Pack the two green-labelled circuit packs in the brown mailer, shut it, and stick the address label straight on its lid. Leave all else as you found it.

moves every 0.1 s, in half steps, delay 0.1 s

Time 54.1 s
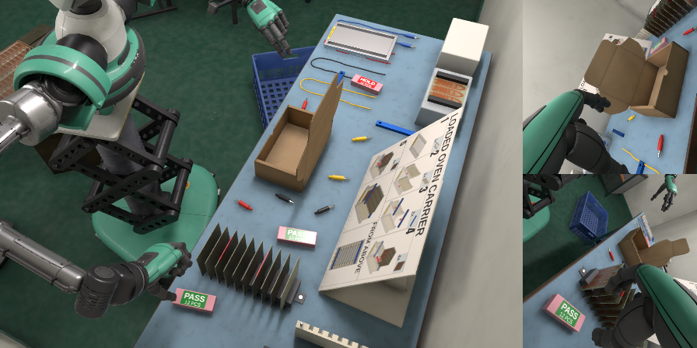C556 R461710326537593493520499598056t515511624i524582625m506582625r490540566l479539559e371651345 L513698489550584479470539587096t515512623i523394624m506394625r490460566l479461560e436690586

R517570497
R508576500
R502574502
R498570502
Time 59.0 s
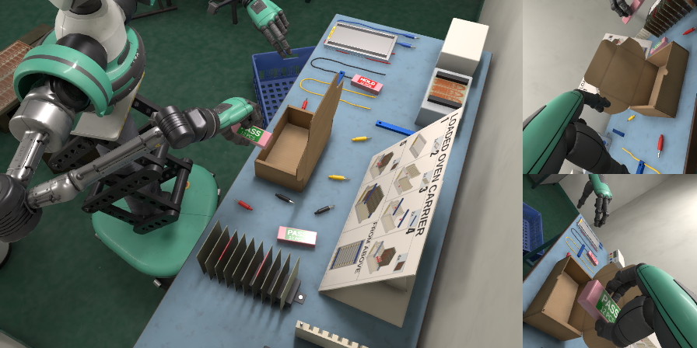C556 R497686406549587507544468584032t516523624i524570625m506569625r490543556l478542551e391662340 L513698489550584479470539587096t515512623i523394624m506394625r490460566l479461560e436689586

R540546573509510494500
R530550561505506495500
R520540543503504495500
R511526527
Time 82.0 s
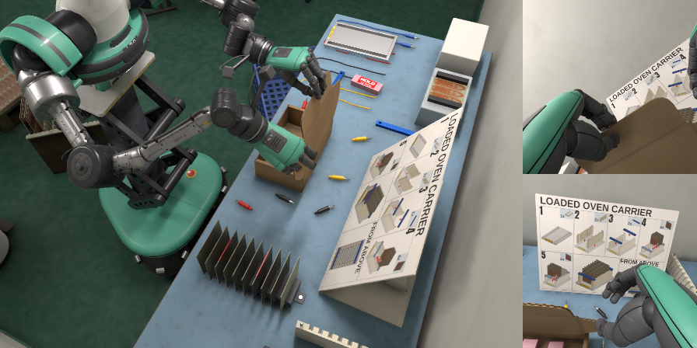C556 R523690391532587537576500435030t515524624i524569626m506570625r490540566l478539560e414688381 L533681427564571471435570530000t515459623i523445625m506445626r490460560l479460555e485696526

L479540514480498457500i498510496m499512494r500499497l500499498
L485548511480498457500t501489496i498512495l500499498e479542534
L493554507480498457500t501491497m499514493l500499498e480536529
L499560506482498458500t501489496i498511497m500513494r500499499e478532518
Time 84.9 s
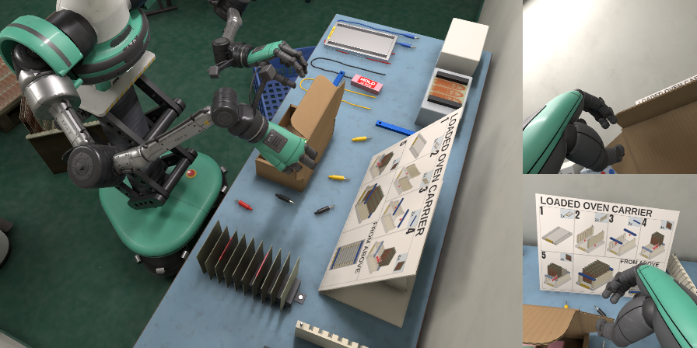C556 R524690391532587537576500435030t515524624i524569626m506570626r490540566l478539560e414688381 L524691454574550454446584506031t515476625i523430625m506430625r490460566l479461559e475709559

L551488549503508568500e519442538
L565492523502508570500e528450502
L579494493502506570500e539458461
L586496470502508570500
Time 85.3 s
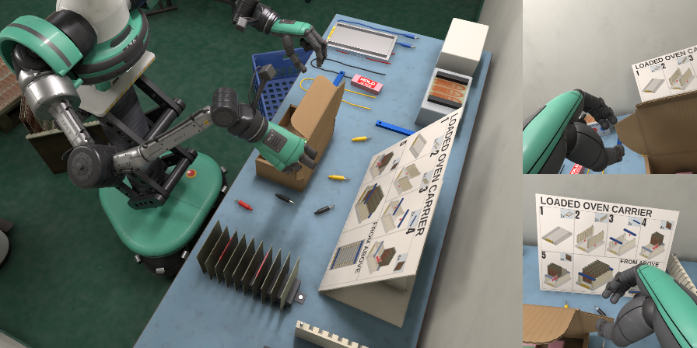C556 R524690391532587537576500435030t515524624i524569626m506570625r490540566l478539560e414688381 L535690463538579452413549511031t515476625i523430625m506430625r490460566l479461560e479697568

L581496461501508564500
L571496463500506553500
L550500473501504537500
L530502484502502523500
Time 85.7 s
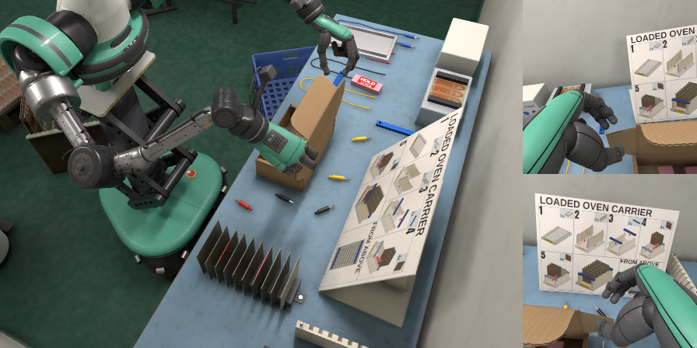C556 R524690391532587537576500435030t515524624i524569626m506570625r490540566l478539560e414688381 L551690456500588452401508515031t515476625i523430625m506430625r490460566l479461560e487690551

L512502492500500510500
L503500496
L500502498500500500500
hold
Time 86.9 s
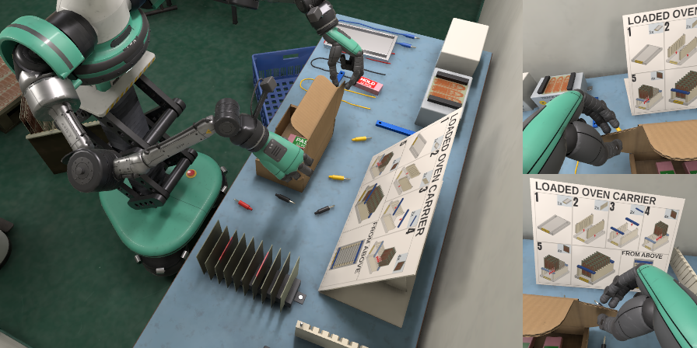C556 R523698391532587537576500434013t515532625i524559626m506561626r490540566l478539560e412692382 L554699454492588454402500518013t516467625i524439626m506439626r490460566l479461560e488690545

Rt500506500i500493500m500494500 Lt499494500i500506500m500506500
Rt500506500i500494500m500494500 Lt499494500i500506500m500506500
Rm500497499 Lt500494500i500506500
R500500500500502502500t500507497i499496498m500497497r500500499 L498500500500498502500t501494498i499502499m500503498
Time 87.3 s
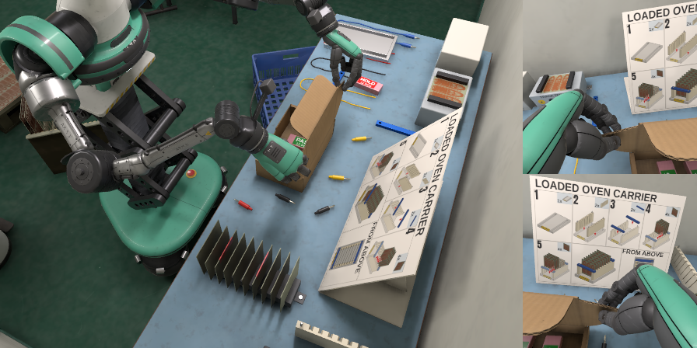C556 R523699391532587537576500434001t515537625i524552626m506555627r490540566l478539560e411693382 L554700454492588454402500518002t515462625i524446626m506444627r490460566l479461560e488691545

R493500505504516503500t501513495i498494497m500494496r500500497l501500497 L491500502499484504500t501489495i498504497m500506496r500500498l500500498
R485500511508532502500t502518492i498493496m499491495 L483500505498468508500t502483493i498506497m500510495r500500497l501500497
R478498516508542502500r500500497 L476500507498456508500t502483493i499506497m499510495r500500497
R478498518508546502500t502516494i498492497r500500497l501501497e505502505 L472500507496452509500r500500497l501499497e499502496
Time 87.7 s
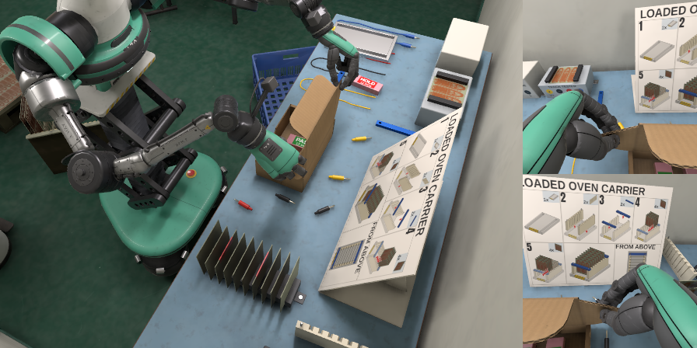C556 R522700392536587535565504424000t514539624i524551625m506555625r490540563l479539557e411694382 L552700454496588452400497503000t515460624i523448625m507444626r490460564l479461557e488691546

R479500522512548500500t503516494r500500497 L471502504494452511500i499505498m499511495r500500497
R479502524515548499500t504516494i498494497m500490495r500500497l500500498 L469504504490454510500r500500497l500500498
R478506530515546495500t505516494i498495498m500489495r500500497l500500498 L465506499486456509500t504484494r500500497l500500498
R479508534516544489500 L462510496482456509500
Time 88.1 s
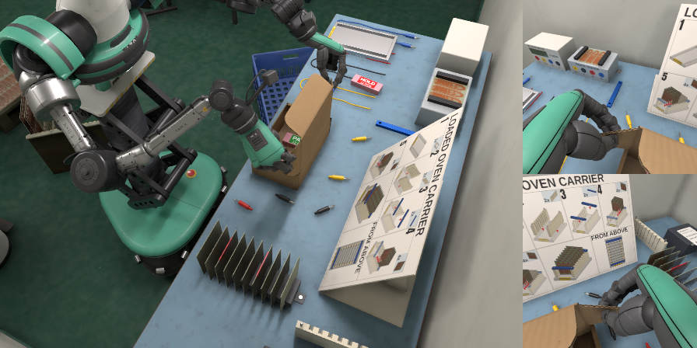C556 R517700396547584527535511407000t513540624i523550625m506556625r490540560l479540554e412695384 L546700456508584447405490469000t514459624i524448624m507443626r490460560l479460554e487693545

R480510537519542486500 L460512494478458508500t504485494m499512494r500499497l500499498
R482514537522540484500t506515495i499492497r500501498l500501498 L460516494474460505500
R486516538520538480500 L463518492471462502500t503484494m499509496l500499498
R488520538520536473500e492536521 L463522491467464500500
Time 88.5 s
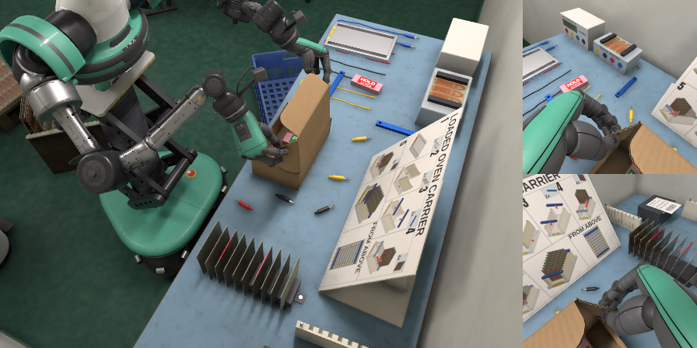C556 R513701402564574521507522403000t514539624i524551625m507554625r490540557l479541552e412701387 L539702455523575438419480445000t515460624i524447625m507446625r490459557l478459552e484699543

R490522539517532469500t504517494m499492497r499502499l500501499 L466524489466466497500r500499499l500499499
R491524537515530468500 L466528487467468493500e475540503
R489530533509528465500 L468534487466474485500
R490536531502522460500 L471540492468480477500t502481493r499498499
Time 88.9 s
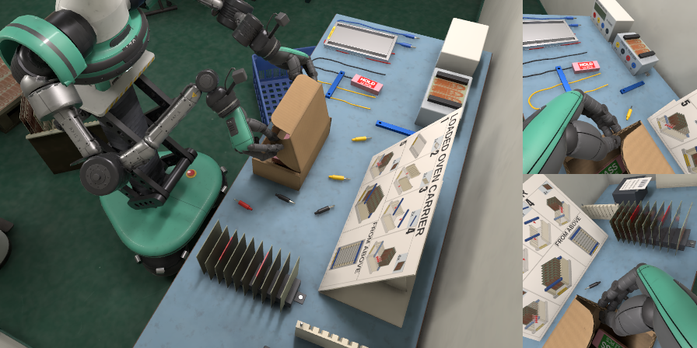C556 R510704408582556510489533406000t515537625i524551626m506554625r490542556l478542551e410710392 L533704454544556430433469432000t516461625i524447625m507445625r490458556l478458551e479707543

R487542526492508458500 L474546499472492468500
R482544519482496460500e425550509 L477548503477504461500e443554552
R482540511474484466500e413546509 L484544509489516461500e437550559
R485534505470474476500e412534503 L489536512501524464500e448528565
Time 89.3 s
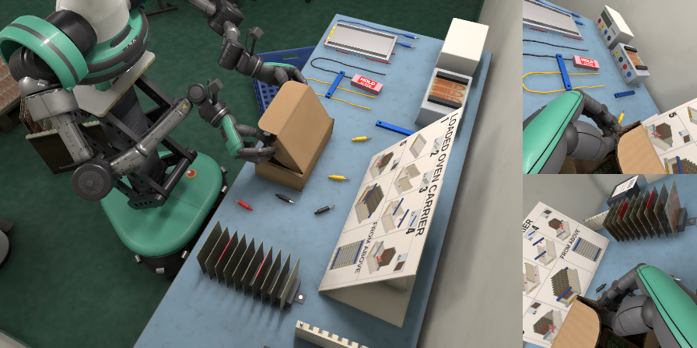C556 R507711411595530501492527404001t515537625i525552626m507555626r490542556l478542551e399719394 L528712455558530425429474435001t515462625i524447625m507444625r490457556l478458551e470717550

R489524502474474487500e429518498 L494528509506524471500e464512556
R493518503481480494500t504520492r500501500e453506492 L497520505506520481500e472508539
R497510504488486498500 L500512502504514491500e482506521
R500506502496492499500 Le492502509
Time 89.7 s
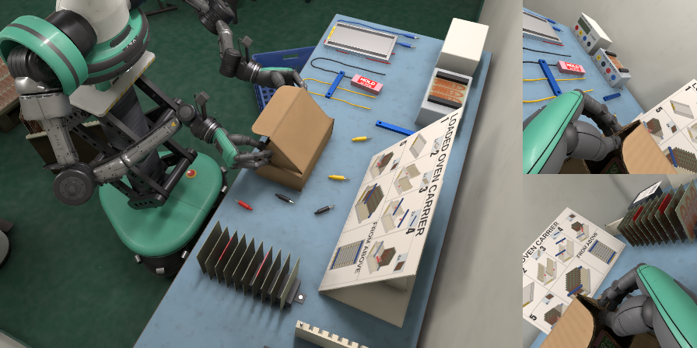C556 R504715411597522509507511401002t516536625i525552626m506554625r490543556l478542551e385724394 L527715457552522418417491445002t515462625i524447625m507445625r490457555l478458551e462722561

R502504502 L500508498
hold
Rt503519493i497492497m499494497 Lt501485495i499504499m499507497
Rt502517494i497493497m499495497 L500506500t500495498i500501499m500502499
Rt502515495m500496498 Lt500501500i500499500m500499500
Rt502514495i498494497 L500504502502502500500t500501500i500499500
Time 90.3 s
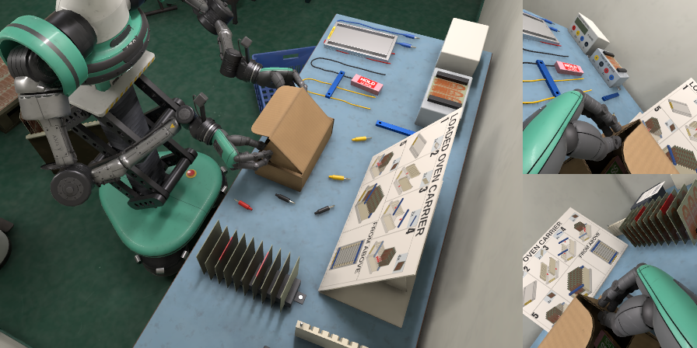C556 R504715411597521510508510401003t516536625i524552626m506554625r490543556l478542550e384724394 L527715457552522417417491446003t516463625i524446625m507445625r490457555l478458551e461722562

Rt502513496i499494498m500497499 L497502504t500501500i500499500m500498500
Ri499494498 Lt500502500i500498500m500497500
Rt501512497 L497500505t500505499i500495500m500494500r500501501l500501501
Ri498495498 L490496520t499510499i499488500m500490500r500501502
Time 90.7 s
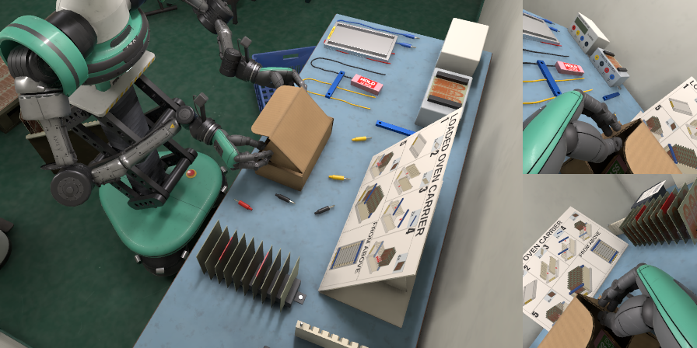C556 R504715411597521511509510401003t516536625i524553626m506555625r490543556l478542550e384724394 L526716457551523417416491446007t516465625i524444625m507442625r490457555l478458551e460722563

Rl500500501 L480490537502502498500t499513499i499485500m500486500r500502506l501502505
L480472547515508489500m499490500r500501504l501501503e502464562
Rm500497499 L484450550527516479500r500501506l501501506e516440575
Rt501511496 L494430542541524468500r500501505e526420575
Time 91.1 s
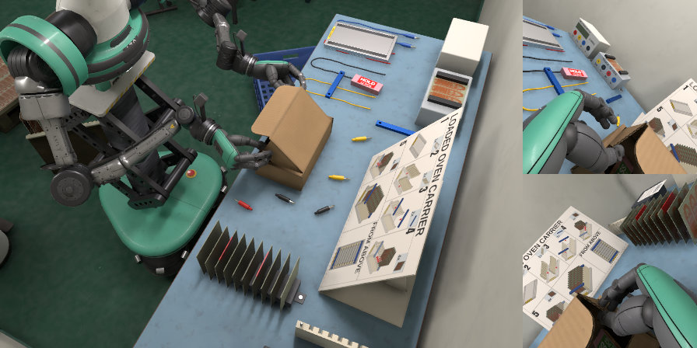C556 R504715411597521511509510401003t516536625i524553626m506555626r490543556l478542551e383723394 L523713464550525417415496448034t515478624i523429625m507428625r490459560l478460555e459718571

Rr500500501 L500422531551528461500e529408569
L500418518553530458500r500500502l500500502
L495426503553532458500
L486444469553530458500
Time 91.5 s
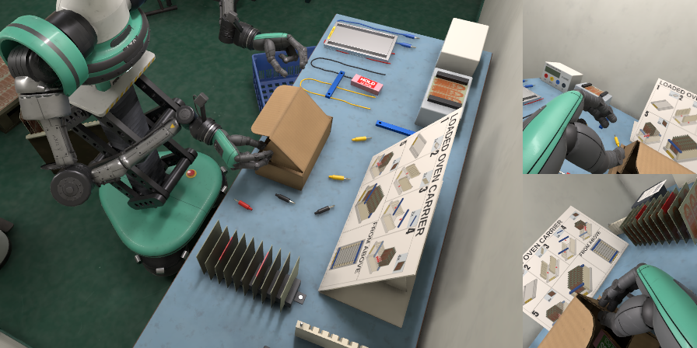C556 R504715411597521511509510401003t516536625i524553626m507554625r490543557l478542551e384723394 L522698471543541419411534470037t515479624i523427625m506427625r490460565l479461559e465700585

L476462436553528460500
L468476408551528459500
L462484396551528459500e556506415
Rt500510497r500499500 L459488392551526459500e557494408
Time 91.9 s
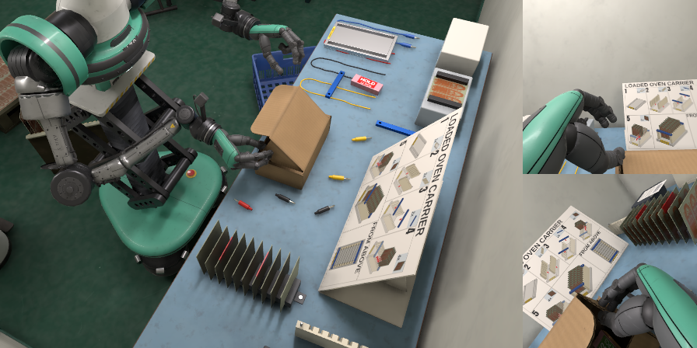C556 R505715411597521511509510401002t516536625i524553626m507554625r490543557l478542551e384723394 L517690460541558430423564508037t515479624i523427625m506427625r490460566l478461560e473696579

L460490396549526461500
L466498414541522468500
L476512436531516476500
L489524465517508487500
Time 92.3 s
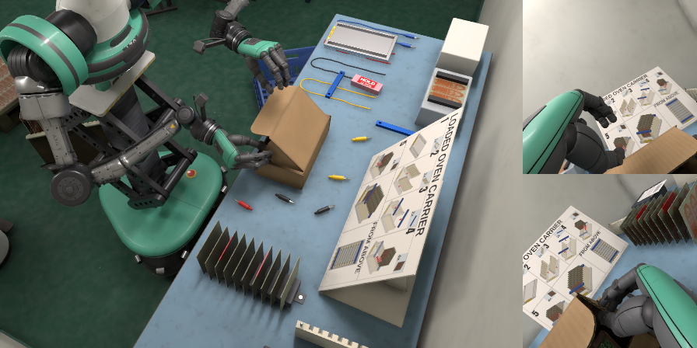C556 R505715411597521511509510401002t516536625i524553626m507554625r490542557l478542551e384723394 L510689439547568444447573544037t515479624i523427625m506427625r490460566l478461560e483694560

L496532487
L502534498
Rt499510497i499496499 L502528500
L502516500
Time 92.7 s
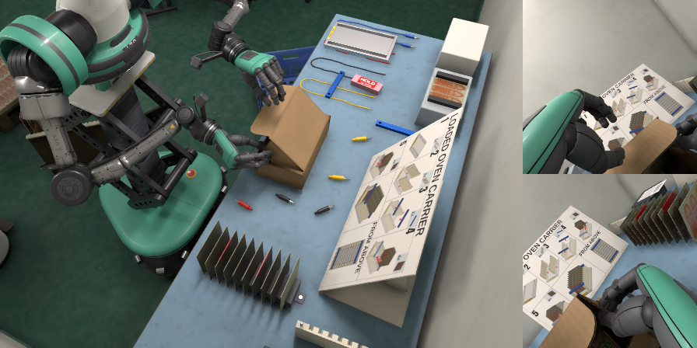C556 R505715411597522511509510401002t516536625i524553626m507554625r490542557l478542551e383723394 L508695435549570448453572551037t515479624i523427625m506427625r490460566l478461560e483696556

L500506500
hold
hold
R498500500t499508498i500497499m500499499
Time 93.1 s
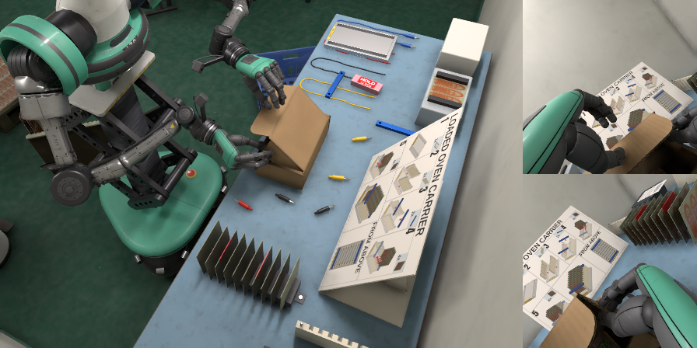C556 R504715411597522511509510401002t516536625i524553626m507554625r490542557l478542551e383723394 L509697435549570448453572551037t515479624i523427625m506427625r490460566l478461560e483698556

R496500499t500503500i500499500m500499500
R496500499t500499500i500501500m500501500
R496500499i499501500m500501500
R496498499t500499499i499502500m500502500
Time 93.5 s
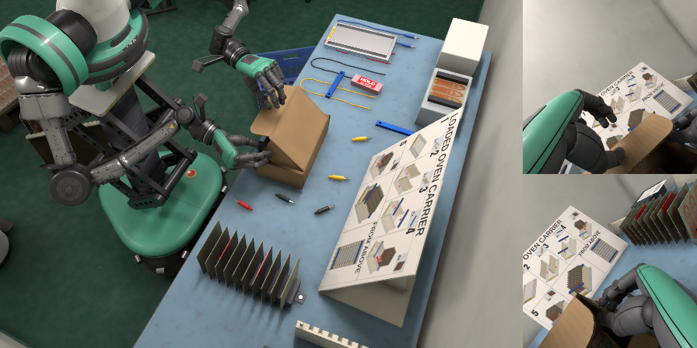C556 R504716411597522511509510401005t516535625i524554626m507555626r490542557l478542551e383723393 L509697435549570448453572551037t515479624i523427625m506427625r490460566l478461560e483698556

R492496498t500498500i500503500m500503500
R476494495t500495500i500507500m500506500r500499501l500499501
R463490491498500502500t499492499i500509499m500508500r500500502
R469488482494494509500r500499506l501497503
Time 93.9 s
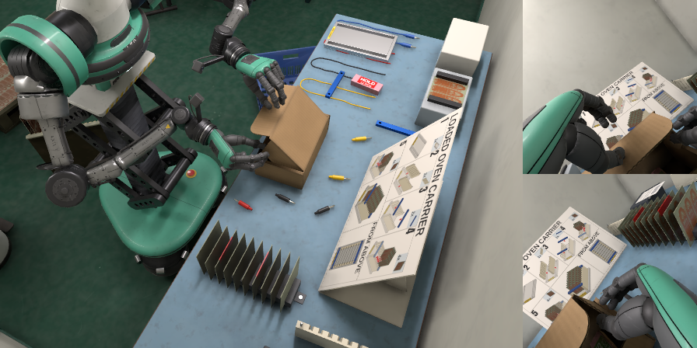C556 R501715411597522511509510401015t516530625i524559626m507560625r490542558l478541552e381723393 L509697435549570448453572551037t515479624i523427625m506427625r490460566l478461560e483697556

R487490475490486520500t499498499l501499506
R511492467485476534500t500502500r500500504l501499505 Lt500500501
R529494465481470545500t500503500r500500502
R542496472478466549500r500500502l500500502e544438452
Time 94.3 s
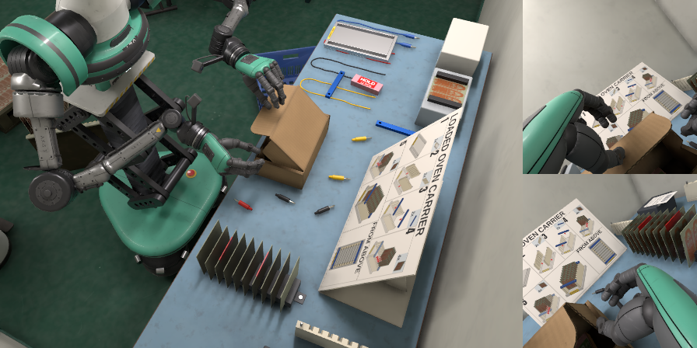C556 R499714405589540520521504402022t515527624i524565625m507564626r490541564l479539558e377716385 L509697435549570448453572551037t515479625i523427625m506427625r490460566l478461560e483697556

R547502481478464551500 Le504492501
R549508491478466551500r500499501
R547510499478468547500r500499501 Lt500501500
R538518504482474537500
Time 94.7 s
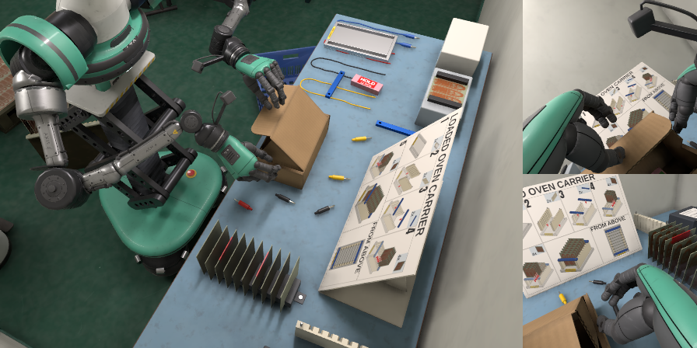C556 R508716402563572530544499410021t515529624i524565625m507564626r490540565l478539559e389705378 L509697435549570448453572551036t515478625i523427625m506427625r490460566l478461560e483696557

R526522503487482526500
R513524505493492513500 Lt500502499
R504520503
R500514502
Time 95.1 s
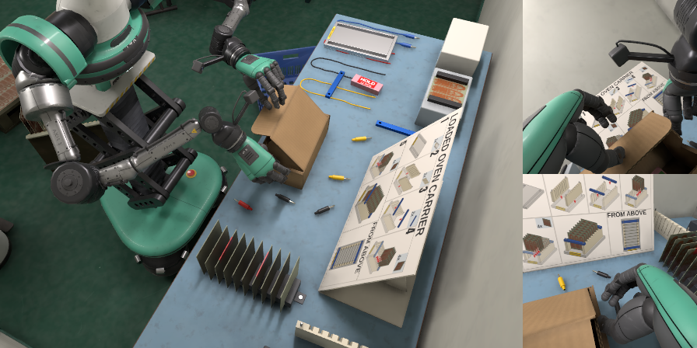C556 R513721403547583530553500415020t515530624i524565625m507564626r490540566l478539559e399702380 L509697435549570448453572551037t515479624i523427625m506427625r490460566l478461560e483696556

hold
hold
Rt498498501
L502502498t500501501
R502518502t497498501 L502512498500498500500
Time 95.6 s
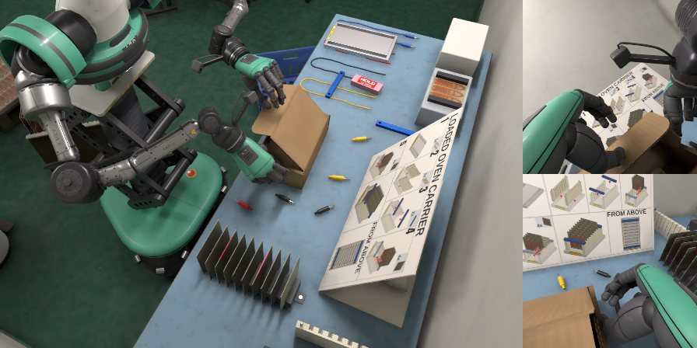C556 R512721403547583530553500415019t516530624i524565625m507564626r490540566l478539559e399702380 L508697435549570448453572551037t515479624i523427625m506427625r490460566l478461560e483696556

R504524503 L502526498500494500500
R504526503 L504534499502492500500
R504526503500500502500t496497501 L505536497502492500500
Rt495496501 L507536495500492500500
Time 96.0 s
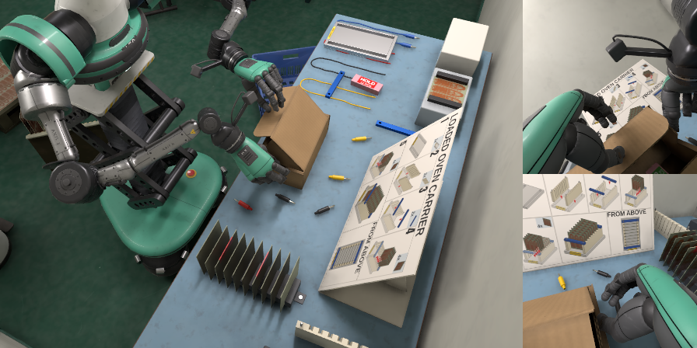C556 R512721403548583530553500415018t517531624i524565625m507564626r490540566l478539559e399702380 L508701435551570450451572550036t515478624i523427625m506427625r490460566l478461560e482699555

L507536495500494502500t500503500
Rt494495501 L513532495502496502500t499504500
Rt494494501 L520530494503498505500
Rt493493501 L520522492
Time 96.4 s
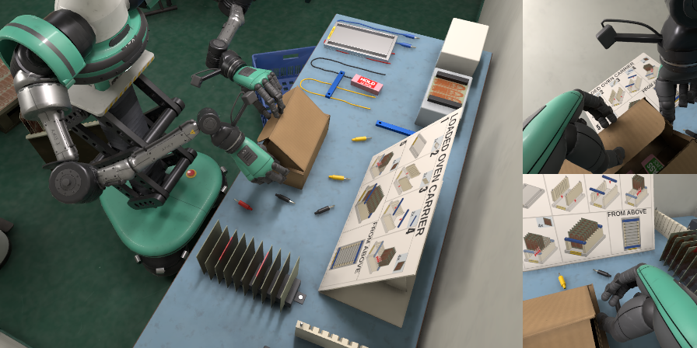C556 R512721404548582530554500416017t518532624i524565625m507564626r490540566l478539559e399702380 L508706435553570452449572548037t515480624i523427625m506428624r490460566l478461560e481703554

Rt491492501 L512510492502500502500
Lt501497500i500501500l501500499
Rt490491502 Lt502491499i500503499m500501500r500500497l501500497
L506504493500504500500i500503500
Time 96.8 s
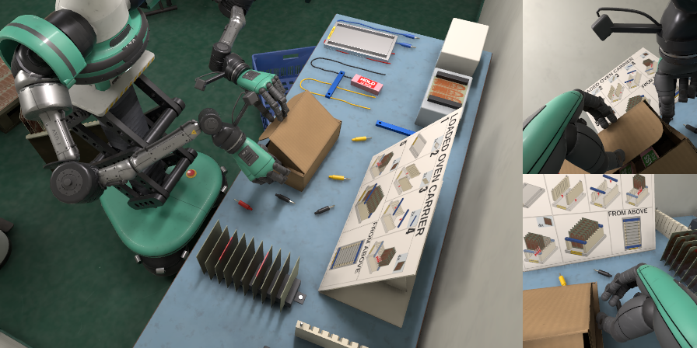C556 R513722404548582530554500416018t518532624i524565625m507564626r490540566l478539559e399702380 L510708434553571453448571548039t514481624i523428625m506429624r490460566l479461560e481703553

R502526502t489490501 L506502481502518500500m501502500r500500497l501500497
R503530505t488490501 L506502469502532502500t500498500m501501501r500500497l500500498
Rt488489501 L506508462502524502500l500500498e511482496
Rt487488501 L506514462500510502500t500501500m500496502r500499498l500499499
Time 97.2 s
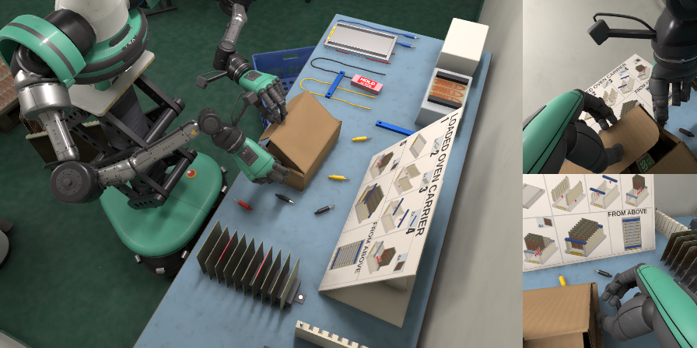C556 R513721404548582530553500415017t518533624i524565625m507564626r490540566l478539559e399703380 L510708431547571448454570554028t515474623i523430625m506433622r490460562l479461556e482701554

Rt487487501 L504518460t501502500i500499500r500499500
Rt487486501 L506520462r500500501l500500501
Rt486485501 L508518473m501492505r500500502l500501502
L509516484502502502500t501501501r500500502
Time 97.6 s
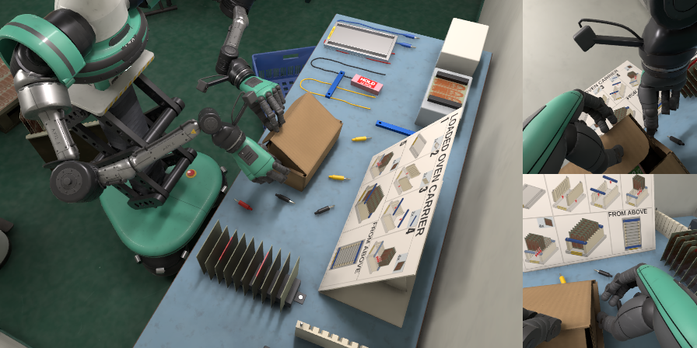C556 R513721404548582530553500415016t517533624i524565625m507564626r490540566l478539559e399703380 L509709425545571445456571555028t514477624i523430625m505438619r490459561l479460555e482701550

Rt486484501 Lr500500502l501500502
Rt487484500
Rt487480500i500502500m500503500 L503506495r500500501
R501524504t488474499i500508500m500508500 L498498500500510500500
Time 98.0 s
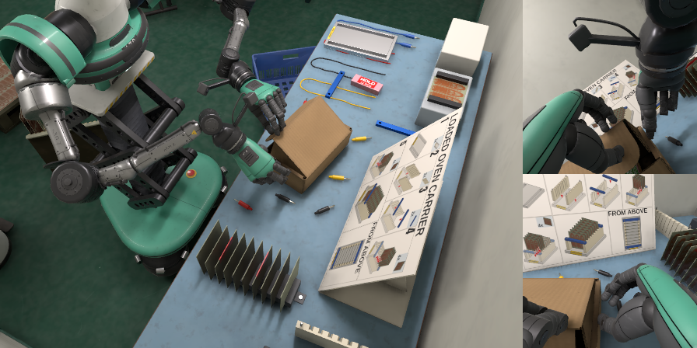C556 R513722404548582530553500415018t515531624i524565625m507564626r490540566l478539559e399703380 L509710424545571446456570556029t515477624i523429625m506436622r490459564l479460558e482701549

R501518504t489467498i500513500m500513500 L494488507498518500500r500500501
R499504504t489460496i500516500m500516500 L493482513496522499500i500498500m500493502
R499468494t501473495i500517500m500517500 L491478514496520499500t500502500r500500502l500500502
R496460487498492502500t506479496i500516500m500516500 L492486511496512499500t499503500
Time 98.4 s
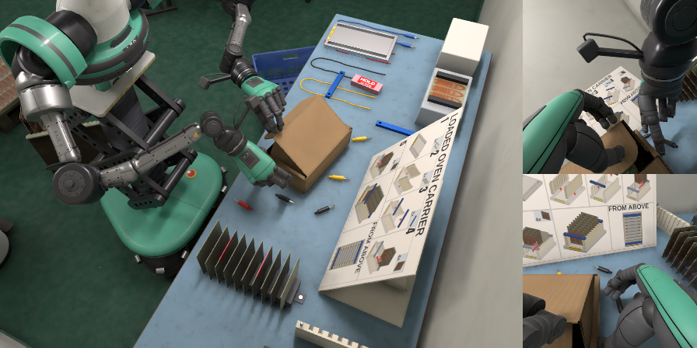C556 R513724404547583530553501415064t502500622i524578625m507578626r490540566l478539559e399703380 L508708425539570441462571559033t516477624i523429625m506429625r490459565l479460558e483699554

R502468482497480504500t508488498
R509482475497472505500t508508504i500505500
R515494475496466507500t507516505 Lt500502500
R517498477494464507500t505516505 L500502500
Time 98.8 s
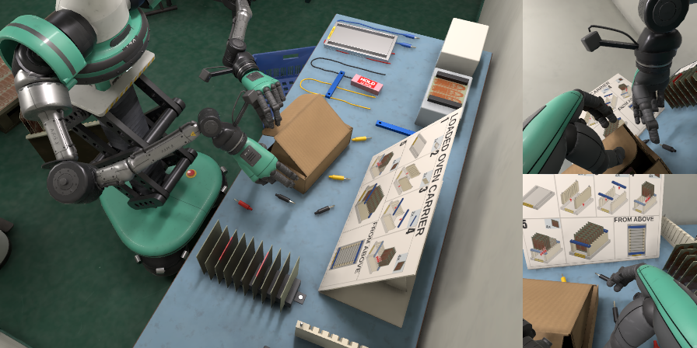C556 R513717400541585534563500423096t510482620i524594625m507594626r490540566l478539559e399699378 L507706427536569438465572560037t515479624i523428625m506427625r490459566l479460560e483698556

R517496479494464507500t502509502
R517496479494464507500e517476495
R516496481496462507500 L500500500
R517496479494462507500
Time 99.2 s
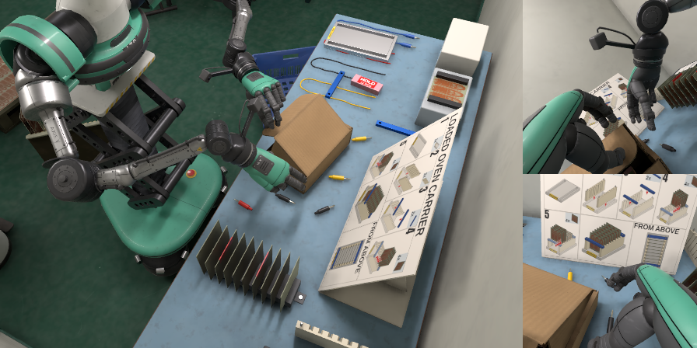C556 R516717396526588540581502442081t515498625i524594625m507594626r490540566l478539559e401695377 L507706427536569438465572560038t515480624i523428625m506427625r490459566l479460560e483698556

R518498481494464507500
R519502486494464507500
R520504492494464507500
R520510502495466505500 Lt500500501
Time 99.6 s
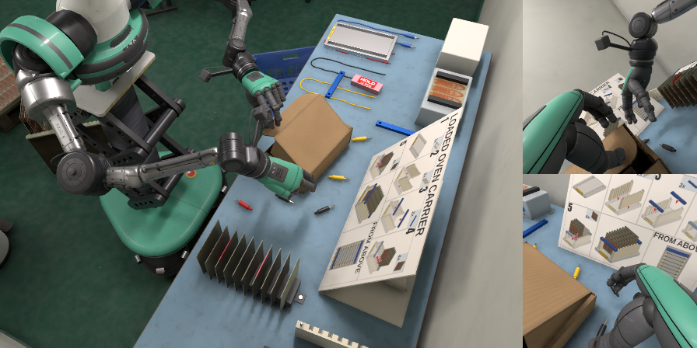C556 R520716392510590542594505466080t515499625i524594625m507594626r490540566l478539559e409691379 L507706427536569438465572560038t515480624i523428625m506427625r490459566l479460560e483698556

R522516513495468505500 Lt500499500
R520522520495474505500
R519522526497478504500
R513524527497486504500
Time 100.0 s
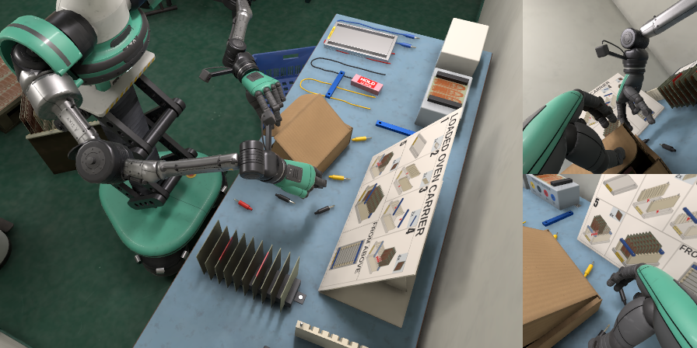C556 R524719394497592540599508488080t515499625i524594625m507594626r490540566l478539559e418688385 L507706427536569438465572560037t515479624i523428625m506427625r490459566l479460560e483698556

R509520524498492502500
R504518521
R502516519500498500500
hold
